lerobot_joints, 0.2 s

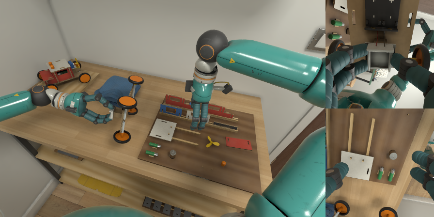R joints 150 79 -96 111 -60 92 60, 450 -199 212, 1 1 -100, -100 0 -1, 80, tips 0 -49 145, 12 48 147, -12 48 147. L joints 87 85 -59 107 -11 49 -75, 483 98 177, -6 -97 -22, 19 -22 96, 25, tips 0 21 145, 12 -21 146, -12 -21 146. Torso joints 356. Base. Camera 63 -92 621, 71 0 -71, 3 -100 3
{"right_j1.pos": 150.3, "right_j2.pos": 79.3, "right_j3.pos": -96.4, "right_j4.pos": 110.8, "right_j5.pos": -60.0, "right_j6.pos": 91.7, "right_j7.pos": 60.2, "right_grip.pos": 63, "right_thumb_x.pos": 0.0, "right_thumb_y.pos": -49.0, "right_thumb_z.pos": 145.4, "right_index_x.pos": 11.5, "right_index_y.pos": 47.6, "right_index_z.pos": 146.5, "right_middle_x.pos": -11.5, "right_middle_y.pos": 47.8, "right_middle_z.pos": 146.6, "left_j1.pos": 86.6, "left_j2.pos": 84.9, "left_j3.pos": -58.7, "left_j4.pos": 107.3, "left_j5.pos": -11.4, "left_j6.pos": 49.1, "left_j7.pos": -74.7, "left_grip.pos": 20, "left_thumb_x.pos": 0.0, "left_thumb_y.pos": 21.2, "left_thumb_z.pos": 144.5, "left_index_x.pos": 11.5, "left_index_y.pos": -20.7, "left_index_z.pos": 146.2, "left_middle_x.pos": -11.5, "left_middle_y.pos": -20.6, "left_middle_z.pos": 146.2, "t1.pos": 355.5, "forward.pos": 0.0, "left.pos": 0.0, "turn_left.pos": 0.0}

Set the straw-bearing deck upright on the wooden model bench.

{"right_j1.pos": 150.3, "right_j2.pos": 79.3, "right_j3.pos": -96.4, "right_j4.pos": 110.8, "right_j5.pos": -60.0, "right_j6.pos": 91.7, "right_j7.pos": 60.2, "right_grip.pos": 64, "right_thumb_x.pos": 0.0, "right_thumb_y.pos": -49.2, "right_thumb_z.pos": 145.3, "right_index_x.pos": 11.5, "right_index_y.pos": 47.6, "right_index_z.pos": 146.5, "right_middle_x.pos": -11.5, "right_middle_y.pos": 47.7, "right_middle_z.pos": 146.5, "left_j1.pos": 96.7, "left_j2.pos": 88.7, "left_j3.pos": -64.9, "left_j4.pos": 112.7, "left_j5.pos": -21.1, "left_j6.pos": 42.3, "left_j7.pos": -55.2, "left_grip.pos": 8, "left_thumb_x.pos": 0.0, "left_thumb_y.pos": -2.9, "left_thumb_z.pos": 134.3, "left_index_x.pos": 11.5, "left_index_y.pos": -1.2, "left_index_z.pos": 139.3, "left_middle_x.pos": -11.5, "left_middle_y.pos": 0.3, "left_middle_z.pos": 138.2, "t1.pos": 355.5, "forward.pos": 0.0, "left.pos": -0.1, "turn_left.pos": 0.0}
